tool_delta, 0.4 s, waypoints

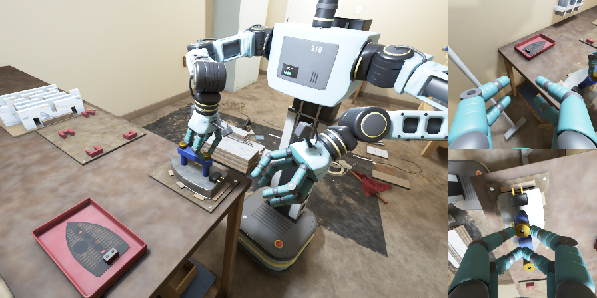R -44 368 525, -8 99 8, -69 0 -72, 18, tips 17 -17 130, 19 17 130, -19 4 125, -19 -5 125. L 104 312 325, -79 57 -22, -27 0 96, 39, tips 19 28 131, 19 -28 131, -19 -28 131, -19 28 131. Base. Camera 491, 3 57 82, 100 -5 0

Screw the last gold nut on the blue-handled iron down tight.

R500498499501500509487t500503499i500494498m500497499r500504498 L500500500500500500499i500500500m500500500r500500500 B500500500
